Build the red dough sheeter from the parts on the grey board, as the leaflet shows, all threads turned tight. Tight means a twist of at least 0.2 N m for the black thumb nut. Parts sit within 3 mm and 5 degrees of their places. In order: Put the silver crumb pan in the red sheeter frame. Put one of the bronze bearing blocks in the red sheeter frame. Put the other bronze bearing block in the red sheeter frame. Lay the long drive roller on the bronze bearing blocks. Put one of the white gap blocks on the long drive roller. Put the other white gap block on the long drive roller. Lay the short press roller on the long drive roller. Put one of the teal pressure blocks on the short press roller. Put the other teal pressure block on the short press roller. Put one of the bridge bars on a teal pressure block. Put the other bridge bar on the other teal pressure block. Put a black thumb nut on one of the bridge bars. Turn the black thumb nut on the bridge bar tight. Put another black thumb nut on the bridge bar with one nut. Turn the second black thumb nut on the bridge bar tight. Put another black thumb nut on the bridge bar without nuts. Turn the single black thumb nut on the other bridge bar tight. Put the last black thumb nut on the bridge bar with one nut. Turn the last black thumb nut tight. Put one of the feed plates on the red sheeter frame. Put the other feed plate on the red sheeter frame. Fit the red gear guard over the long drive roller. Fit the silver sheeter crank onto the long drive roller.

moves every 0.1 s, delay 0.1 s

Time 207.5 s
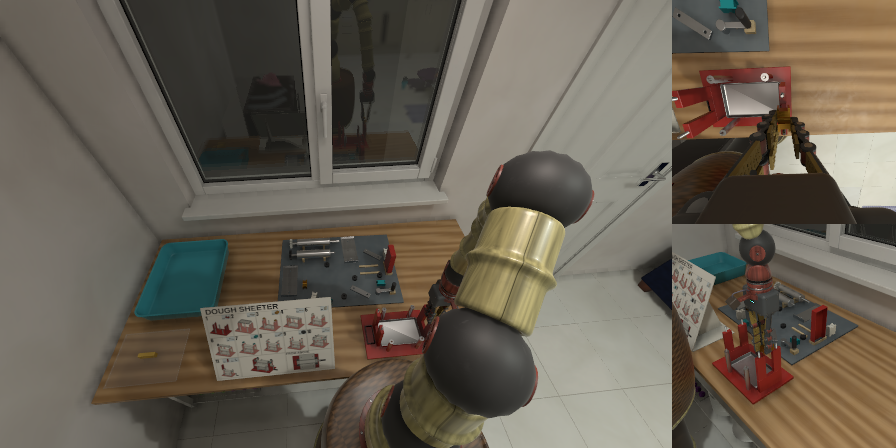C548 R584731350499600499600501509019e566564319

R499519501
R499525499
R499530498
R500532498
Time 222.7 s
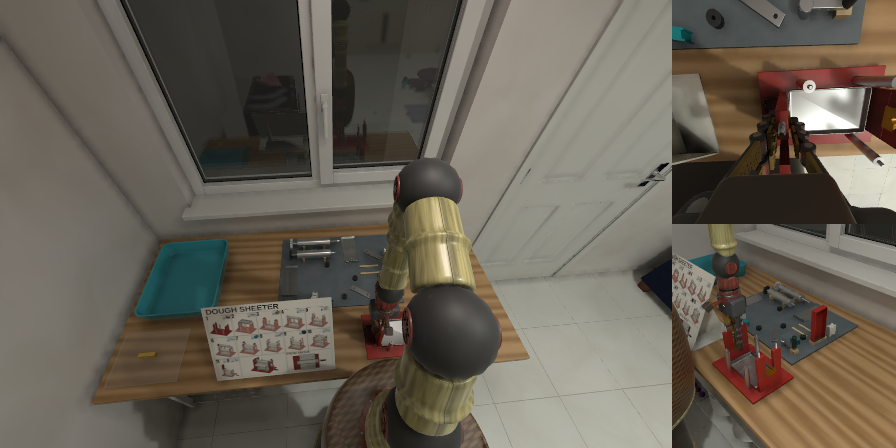C548 R540754349500600500600500508019e539581340

hold
hold
hold
hold
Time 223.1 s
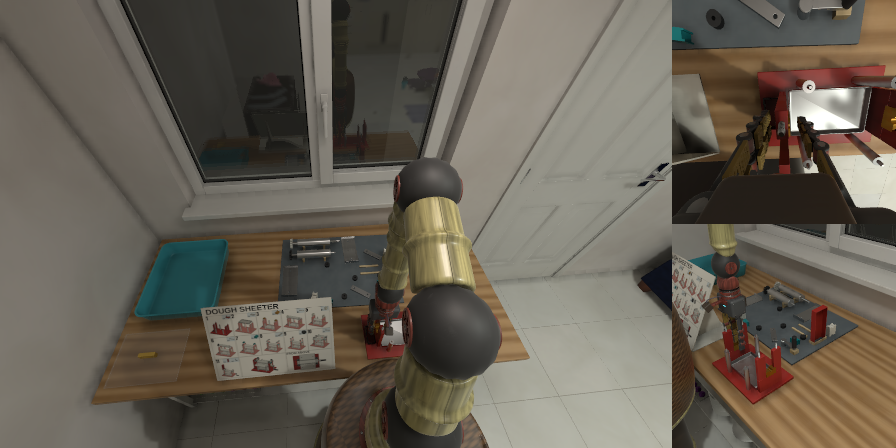C548 R540753349500600500600500508048e539581340

hold
hold
R500493499
R500482499
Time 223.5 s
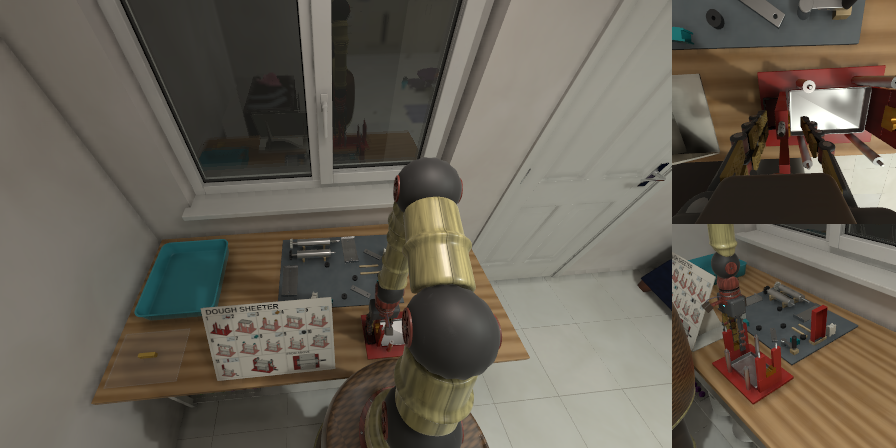C548 R540753349500600500600500508054e539581340

R500474499
R499472498
R499474500500499500500
R499474501
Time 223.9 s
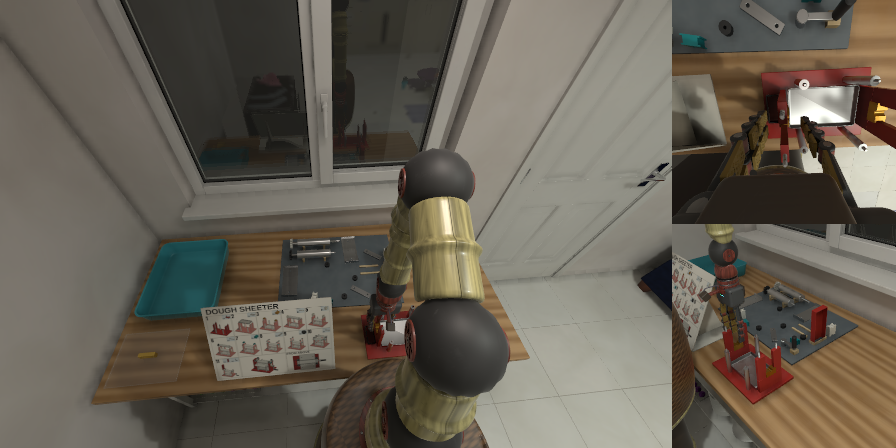C548 R540743349500600500600500508054e539572334

R499474501
R499476503500499500500
R497481504500498500500
R495484505499497500500
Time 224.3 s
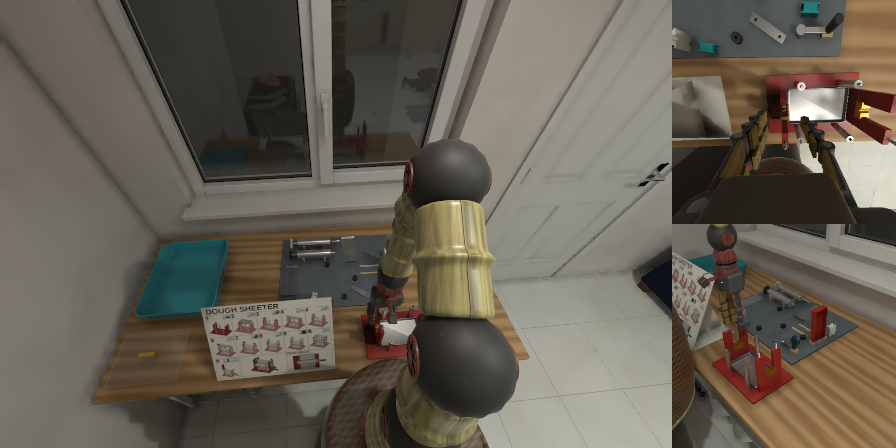C548 R539733351500600500600500510054e538564326

R495484507500497500500
R495484507500497500500
R496484506500497501500
R496484507500497501500
